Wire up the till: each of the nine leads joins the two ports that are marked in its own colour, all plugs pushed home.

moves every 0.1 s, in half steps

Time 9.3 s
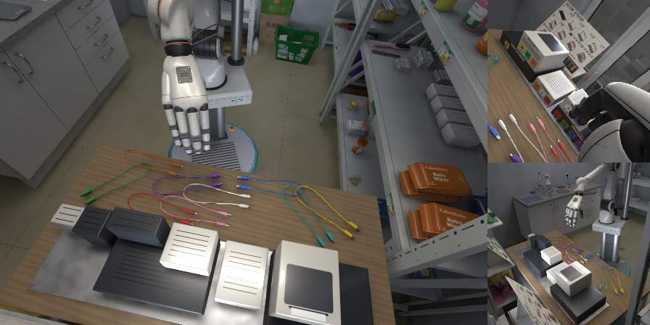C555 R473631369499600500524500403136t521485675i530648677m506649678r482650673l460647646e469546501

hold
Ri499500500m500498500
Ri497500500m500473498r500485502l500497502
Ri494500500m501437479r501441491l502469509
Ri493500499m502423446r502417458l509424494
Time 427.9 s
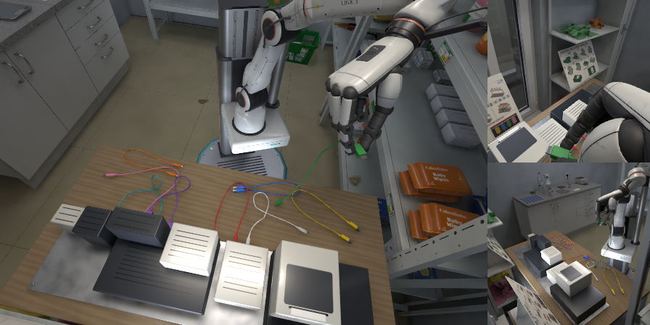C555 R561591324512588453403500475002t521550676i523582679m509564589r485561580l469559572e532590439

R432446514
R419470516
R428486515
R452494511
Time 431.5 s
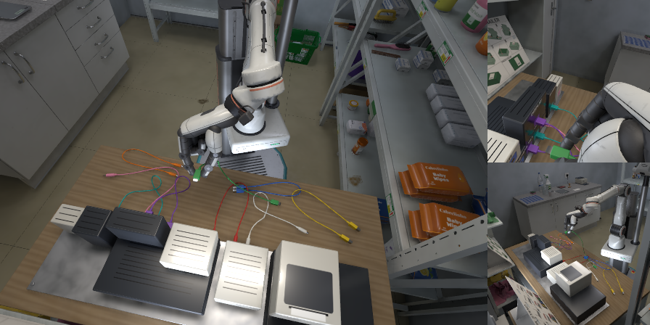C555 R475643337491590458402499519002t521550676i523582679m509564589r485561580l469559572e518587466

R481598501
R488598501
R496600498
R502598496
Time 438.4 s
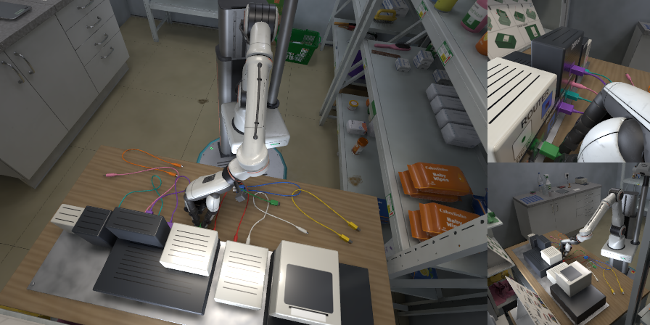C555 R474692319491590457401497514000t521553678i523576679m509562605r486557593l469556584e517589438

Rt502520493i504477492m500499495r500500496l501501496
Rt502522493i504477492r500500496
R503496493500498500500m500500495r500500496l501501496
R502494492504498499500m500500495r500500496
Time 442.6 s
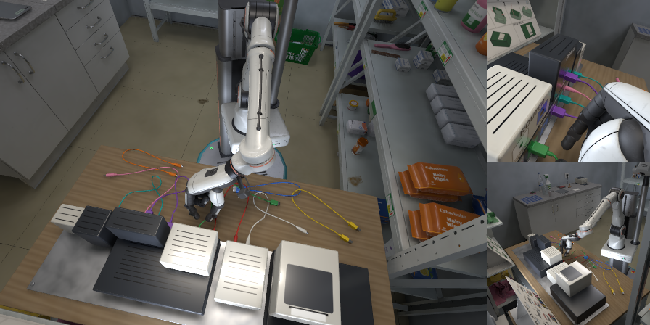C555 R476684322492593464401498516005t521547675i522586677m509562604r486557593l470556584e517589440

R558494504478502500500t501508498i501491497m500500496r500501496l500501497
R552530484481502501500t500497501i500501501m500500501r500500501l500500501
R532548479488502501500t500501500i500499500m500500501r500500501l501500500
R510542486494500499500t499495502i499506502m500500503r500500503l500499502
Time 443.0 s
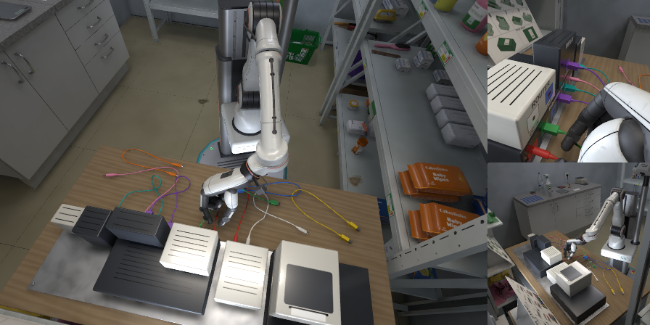C555 R487689319490587452402499519003t522549676i523583677m509562604r486557593l470556584e519588441

R498524494t500499501
hold
hold
hold
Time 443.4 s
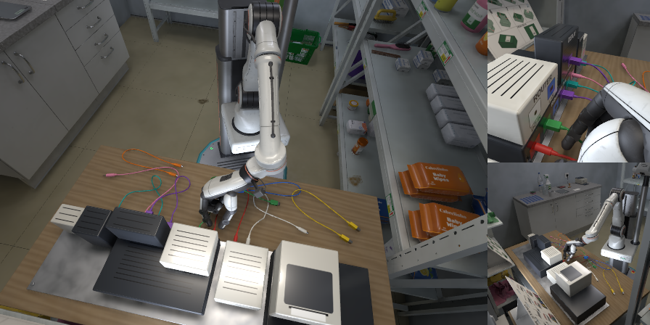C555 R487691319491587452402500518006t521547677i522586678m509562605r486557594l469555584e519589439

R497504492t500504500i500498500
R496508483502500499500t500506500i500496500
R496508486
Rt500505500i501496500
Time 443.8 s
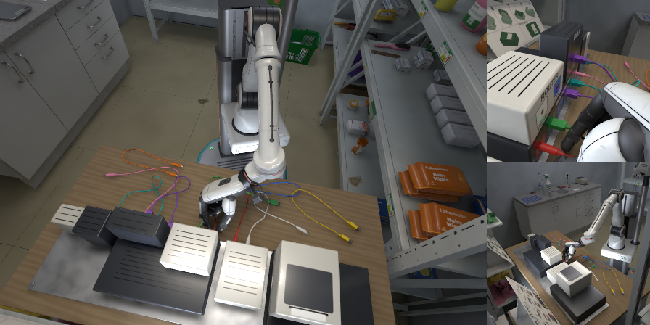C555 R486692316492588453402500518000t522553677i522582678m509562605r486557594l469555584e519590436

Rt500505500i501496500
Rt500505500i501496500
R499498498t500499499i500496500
R499498496t500504499i500496499l501500500
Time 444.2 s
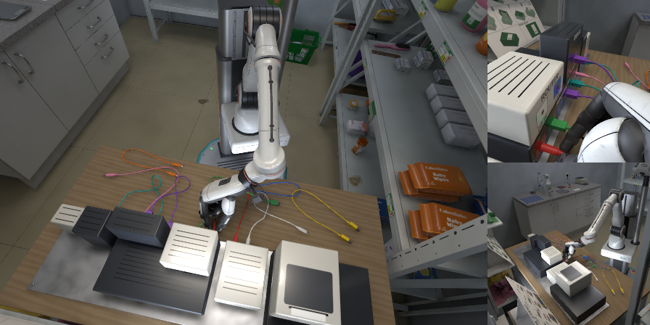C555 R486692316492588453402500518000t521554677i523579679m509562605r486557594l469555584e519590436

R499498496t501512496i501490496m500500497r500500497l501501498
R499500496t502519494i503484494m500499495r500500496l501501496
Rt502519494i503483494r500500496
Rm500500495r500500496l501501496
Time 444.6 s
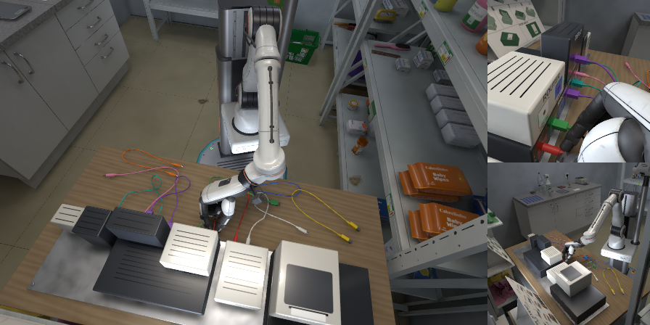C555 R486692316492588453402500518000t520557676i523579678m509561601r486557590l470556580e519590436

Rm500500495r500500496l501501497
Ri503482493r500500496l501501497
R498498497m500500496r499501496l500501497
R497498492m500500496r499501496l500501497
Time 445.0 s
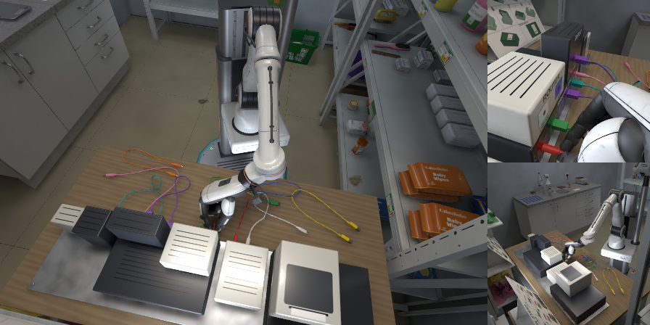C555 R486692316492588453402500518000t520557676i523579678m509562595r486558584l470558576e519590436

R498498489
Rm500500496r500501497l500501497
R499500491
Rm500501497r500502498l500501498
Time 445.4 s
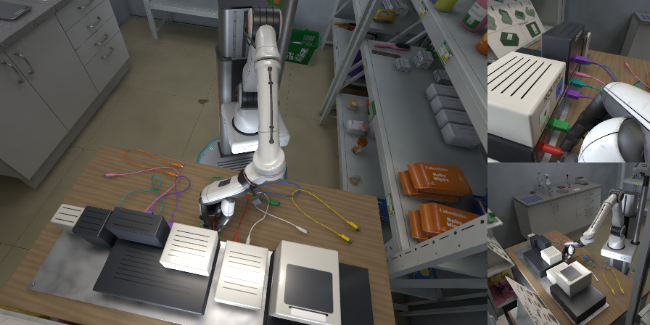C555 R486692315491588453402500518000t519557676i523579678m509563590r486559581l469559573e519590435

R499498491
Rm500502498r499502498
R499498488
hold
R499498488
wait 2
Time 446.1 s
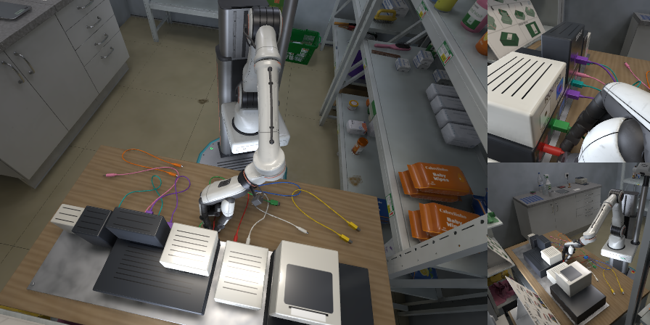C555 R486692315491588453402500519000t518558676i523579678m509564589r485561579l469560572e519590435

R499498496t505515495i503484494m500499501r500500501l501499501
R501498502t504505498i501493497m500497505r500499502l502497504
Rt503493500i500503499m500499509r500498507l501498506
R500500500t502490500i499507500m500499509r500497512l501498507
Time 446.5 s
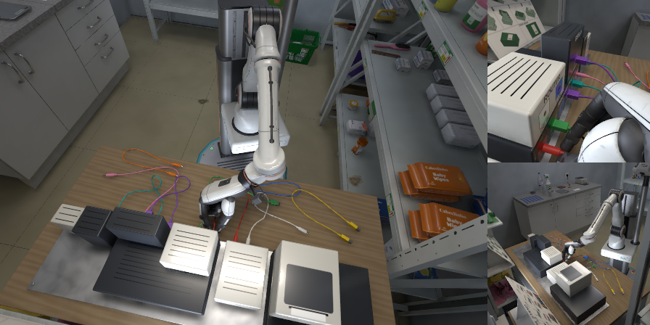C555 R486692315492588453402500518000t520556676i523580678m509562594r486559583l470557576e519590435

Rt502489501i499507501l500499505
Rt500494501i499505501m499500503r500499507
Rm499500503l500500502
Rt500501500i500500499m500500503l501500502
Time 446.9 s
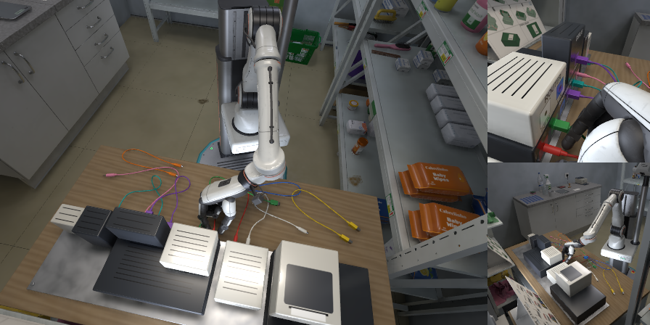C555 R486692315492588453402500518007t521546677i522587678m509562601r486557594l469556581e519590435

Ri500499500m500500503l501500502
Rm500500503l501500502
hold
Rm500500502l500499502
R499496503
R501482512
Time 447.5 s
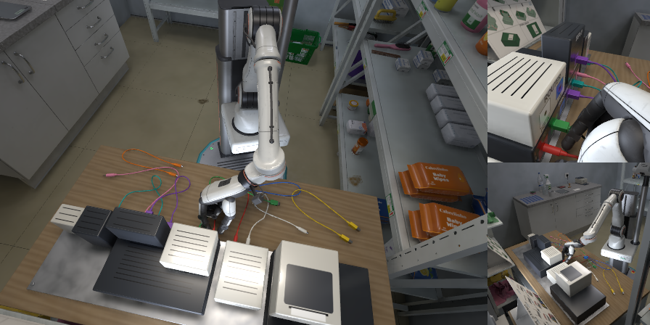C555 R486692315492588453402500518006t521547677i522586678m509562605r486557594l469555585e519590436

R504466524
R506452534
R508442540
R507438543
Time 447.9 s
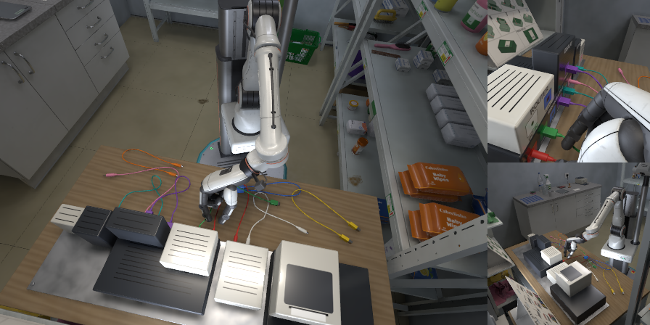C555 R487683322491588452402500518006t521547677i522586678m509562606r486557594l469555585e519588445

R507440543
R505454533
R503466522
R502484511
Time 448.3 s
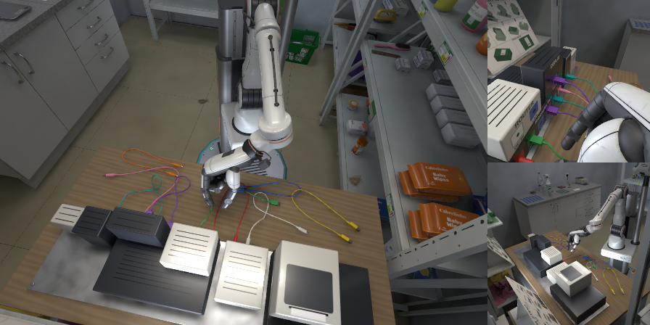C555 R488672329491588452402500518006t521547677i522586678m509562606r486557594l469555585e518586456

R501494504
hold
hold
Rt500498500i499504500
Rt499485503i498519503
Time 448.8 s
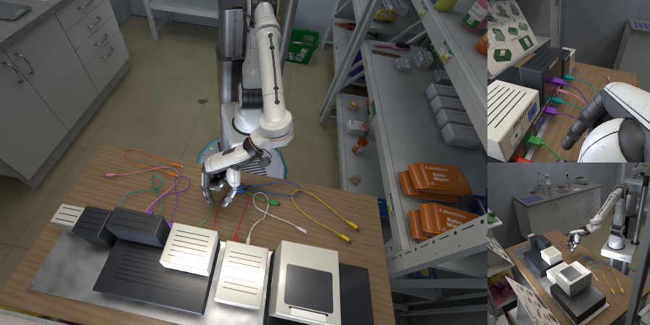C555 R488672329491588453402500518006t521547677i522586678m509562606r486557594l469555585e518586456

Rt499463503i498541502
Rt500450500i498551498
Rt501454496i501542495
Rt501472495
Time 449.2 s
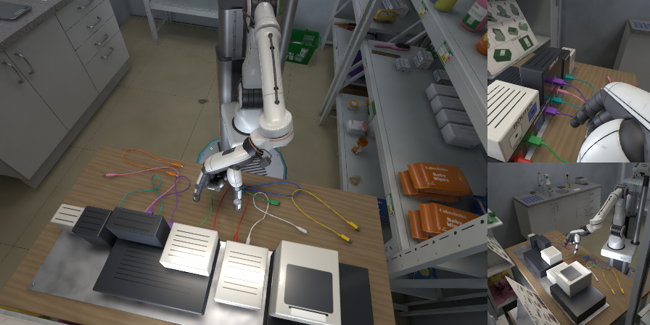C555 R488672329491588453402500518074t521503680i519634679m509562606r486557594l469555585e518586456

hold
hold
hold
hold
hold
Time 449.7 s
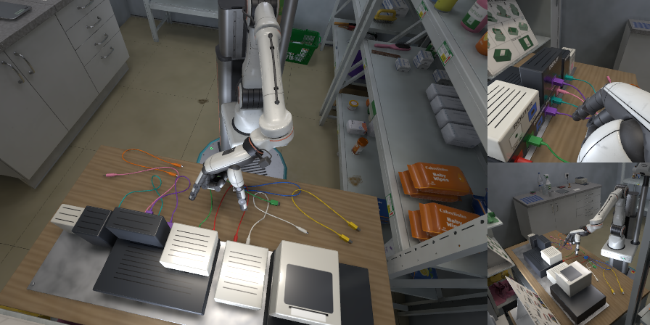C555 R488672329491588453402500518100t521484675i521648676m509562606r486557594l469555585e518586456

R503500501500498500500t500504501i500497501
R521506498500492500500t500511502i500488502
R542512498501484502500t500515501i500483502
R557516498503474501500t500513500i500486500
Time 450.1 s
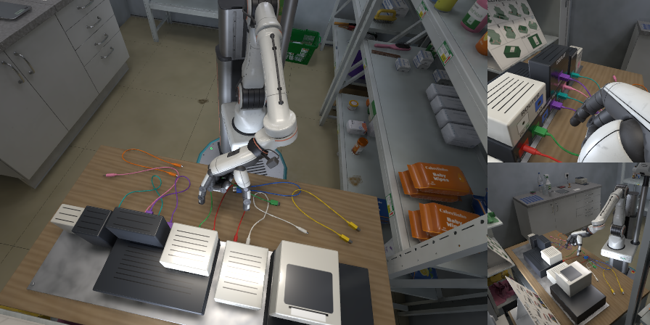C555 R495674329495588453400499509079t521498677i521633678m509562606r486557594l469555585e518586457

R560516496503468501500t500510500i500489500
R558516497503468501500t500511500i500489500
R558516497503466501500t500513500i500487500
R554514498503466501500t500511500i500489500
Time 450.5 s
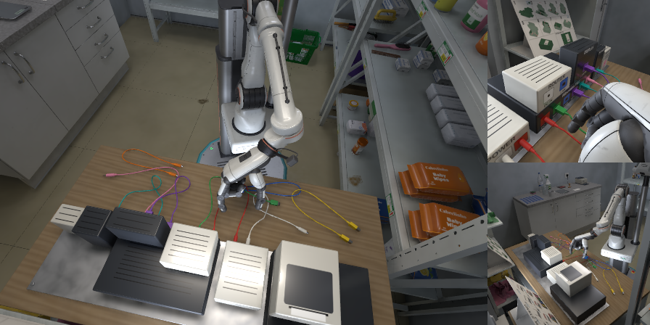C555 R506677328504589455401498489060t521510677i521620678m509562606r486557594l469555585e517586461

R551514497503464501500t500510500i500488492
R548512497503466501500t500509495i500488484
R548512497503466501500t500510489i502488480
R547512495502466499500t500509485i502490487
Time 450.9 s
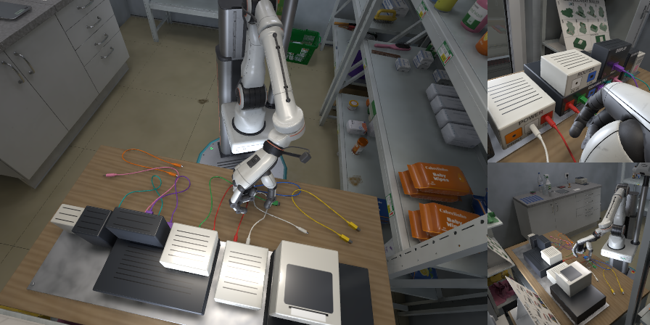C555 R520681327515590460408497461035t522525669i523601659m509562606r486557594l469555585e517586463

R547512495502466499500t500504490i502490494
R547514498503466501500t501505489i501491499
R550514495503466501500t502509492i501495500
R550512495503466501500t502511494i501495500
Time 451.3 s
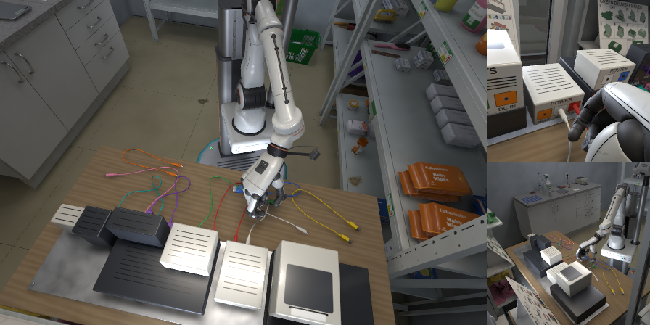C555 R529684327522591466419498442023t523532657i524592657m509562606r486557594l469555585e517586464

R550514495503466501500t501509498
R554516495503466501500t501506500
R557518495503466501500t501502500
R563522494503466498500t501502500
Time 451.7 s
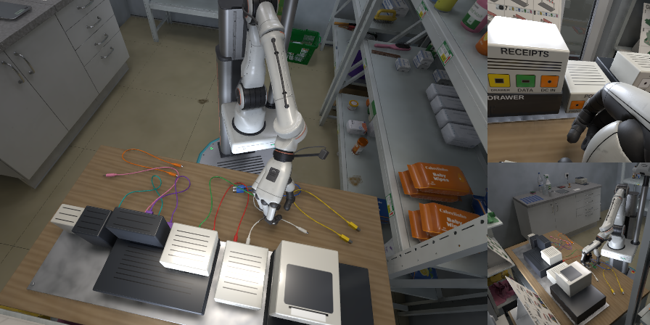C555 R543688326529593476439499421013t524542655i525589657m509562606r486557594l469555585e517586461

R563526494503468498500t500503500
R545532496502478499500t500500499i500498499r500500499l501500500
R522532497500490500500t500503498i500495498m500500497r500501497l501501497
R507522500t500501500i500499500m499500500r500500499l501500500
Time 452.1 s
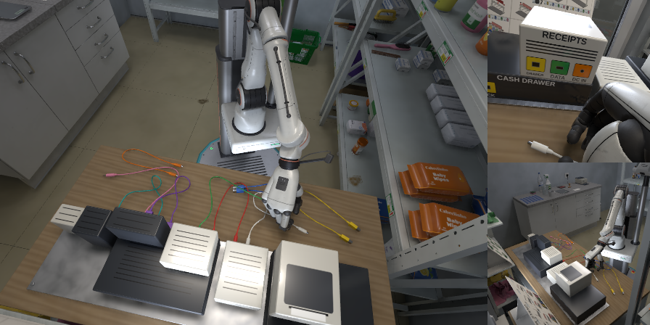C555 R552695325532593481450500413009t525544654i525586655m509562604r486557592l470556583e519586456

Rt500505499i500497499m500500498r500500498l500500498
R497498502499500498500t500500501i500503501m500500502r500500502l500500502
Rr500500501l500500501
hold
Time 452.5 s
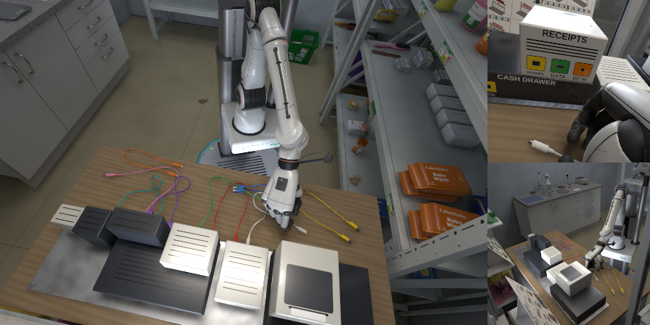C555 R552695325533593481450500413009t525545654i525588656m509562605r486557594l470555584e519586455

R502500499
R514502488
R529504478
R539514472
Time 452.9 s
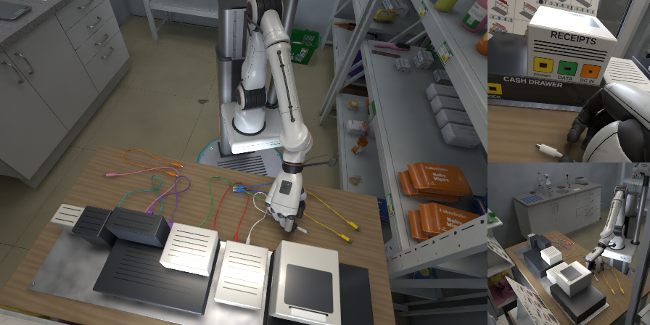C555 R555696323533593481450500413009t525545654i525589656m509562606r486557594l470555584e520587452

R540522471499500498500
R525530481
R508532494
R498524501
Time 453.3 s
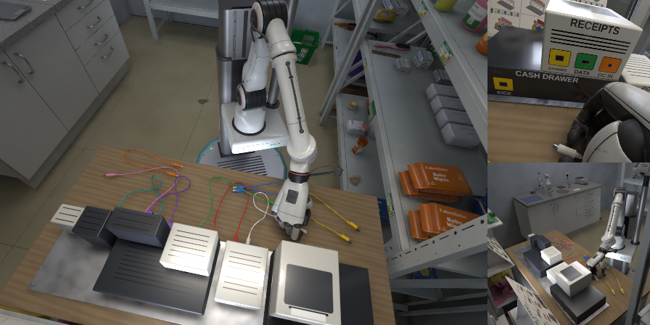C555 R561703319533593481450500413009t525545654i525589656m509562606r486557594l470555584e523588444

R498512501
R498504501
hold
Ri499500500
R498502501
Rt499500501
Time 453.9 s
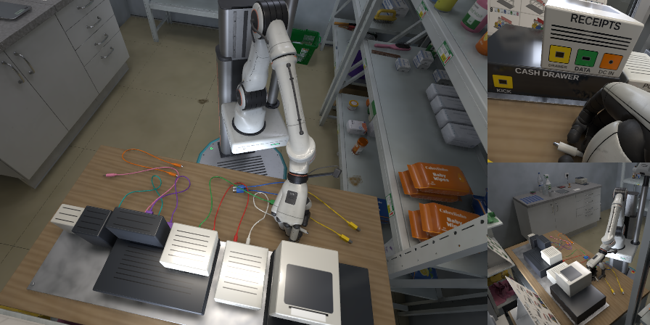C555 R561704319533592481450500413009t525545654i525589656m509562606r486557594l470555584e524588443

hold
Rt499502501i500498501
Rt500504500i501496500
Ri501495500
Rt500503500i501495500
Rt499502500i500495500
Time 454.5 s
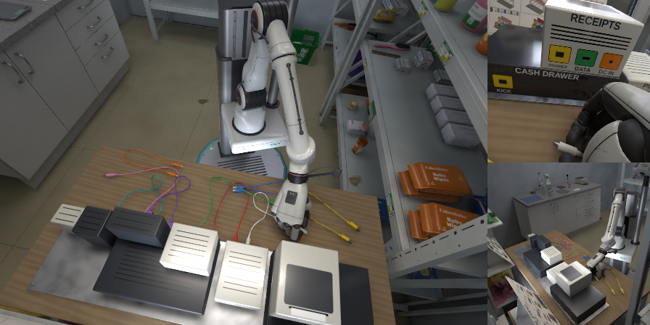C555 R561704319533592481450500413003t525548654i526584656m509562606r486557594l470555584e524588443

Rt499502500i500495500
Rt499503500i500495500
Rt499503500i500495500
Rt500499500i500500501
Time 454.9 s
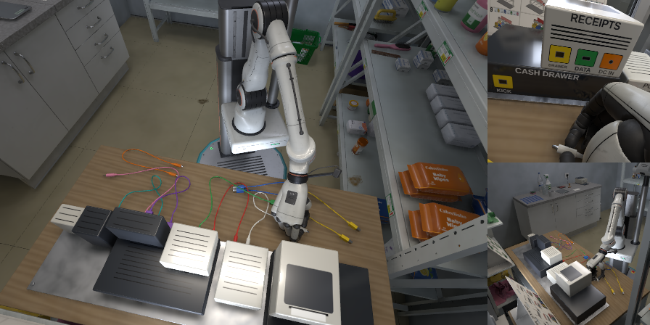C555 R561704319533592481450500413000t525551654i526579657m509562605r486557594l470555584e524588443

Rt500504498i501496497m500500498r500500499l501500499
Rt501509496i502491495m500499495r500500496l501501496
Rt501514494i502487493
Rm500500495r500500496l501501496
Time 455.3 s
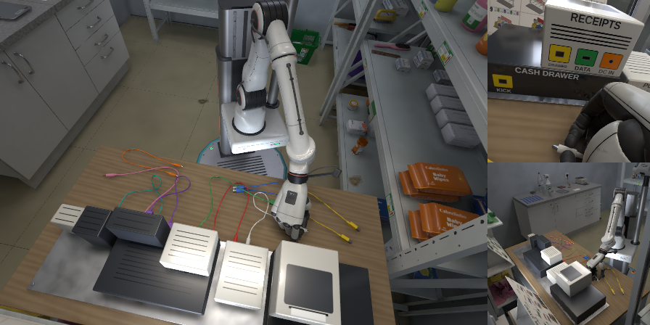C555 R561704319533592481450500413000t525551653i527577656m509561602r486557591l470556582e524588443

Rt501514494i502488494m500500495r500500496l501501497
Rr500500496l501501497
Rm500500496r500501496l500501497
Rm500500496r500501496l500501497
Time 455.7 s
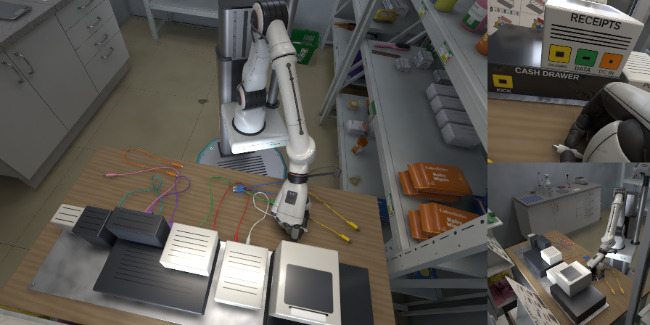C555 R561704319533592481450500413000t525552654i526577656m509561596r486557586l470558577e524588443

R498496501t502517492i503485492m500500496r500501496l500501497
R498476501t503525487i505478486m500501496r500501497l500501497
R498450501t503524487r499501497l500501497
R492424503500506500500t503521489i504481488m500501497r499501497
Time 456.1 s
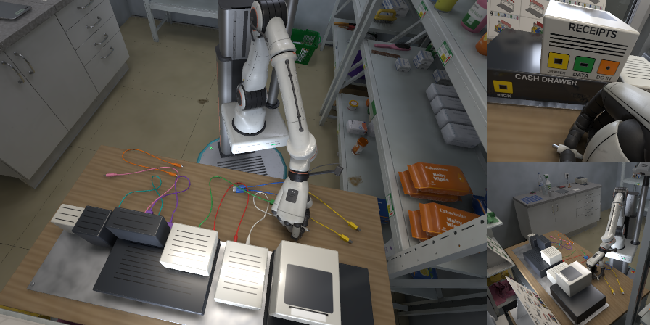C555 R561699319533592481450500413000t525553654i526577656m509562591r486558581l469559573e523588446

R487412506500514500500t502518491i503483490m500502498r499502498
R484410508500522500500t502515493i503485492m500502498
R479416509502530499500t502518491i502483490r500502499
R475418509502534499500t502521489i501480488r500502499
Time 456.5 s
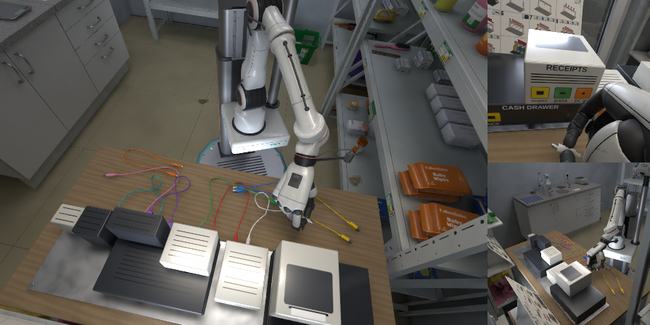C555 R557681319530592475437500422000t525553655i528577657m509564588r486560580l469559572e520587454

R471416510500536500500t503523487i503478486
R466420511501536502500t504526485i504476484
R462424511501536502500t504527484i505475482m500500501
R451434513500536500500
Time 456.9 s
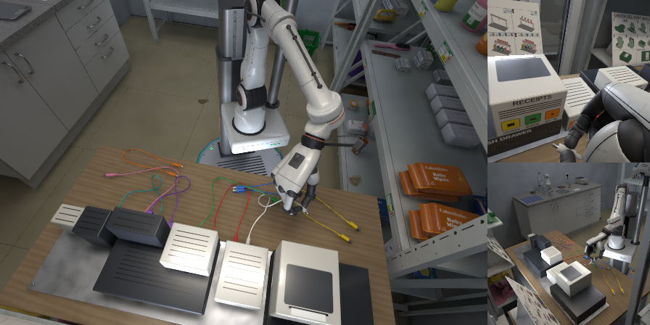C555 R550663321523592468419500442000t524553654i526577657m509564588r486561579l469559572e518586458

R442442517500536500500
R431456520501536502500
R424472520501536502500
R418488521501536502500
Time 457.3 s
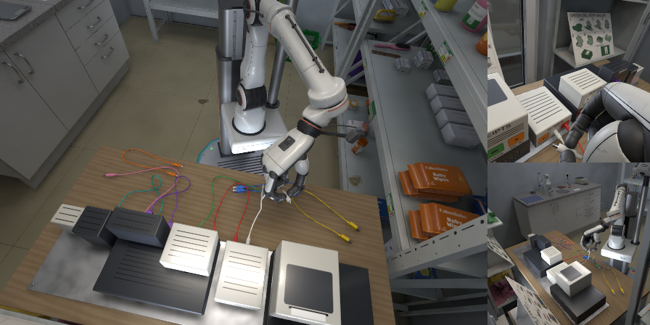C555 R535654325514592463406500465000t524553654i526577657m509564589r486561579l469559572e517586461

R416498522500536500500
R416506522501536502500
R415512521501538502500
R418518518501538502500
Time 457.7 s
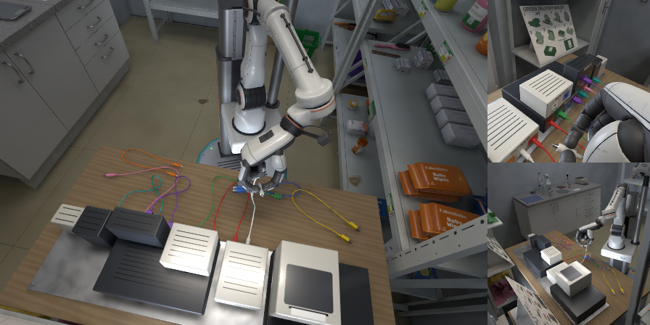C555 R517654329504592460400501491000t524553654i526577657m509564589r486561579l469559572e517586461

R419522516501536502500
R418530511501538502500
R422540506501536502500
R427552496499524503500
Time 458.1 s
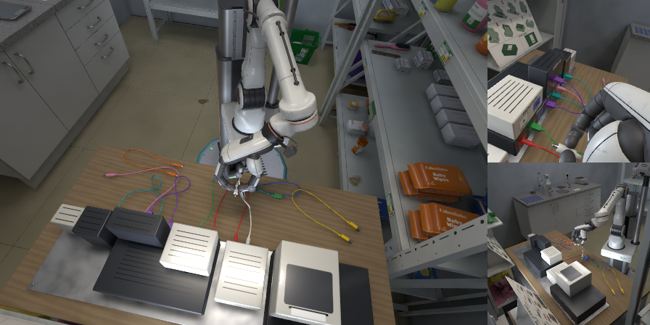C555 R500661332494592461401501517000t524553654i526577657m509564589r486561579l469559572e518586457

R431564486
R438568472
R444566460501502502500
R462548458
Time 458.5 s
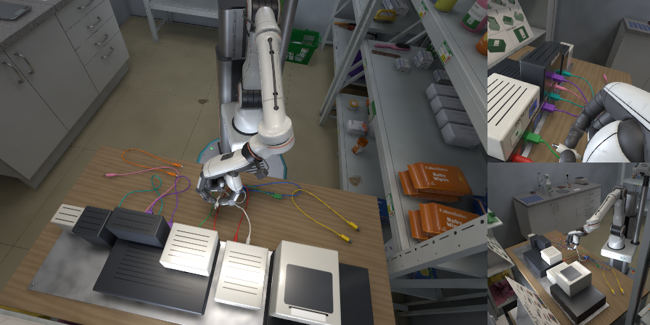C555 R486675326492592461402501521000t524553654i526577657m509564589r486561579l469559572e518587448

R480528463
R493512478
hold
Rt504525486i505476484
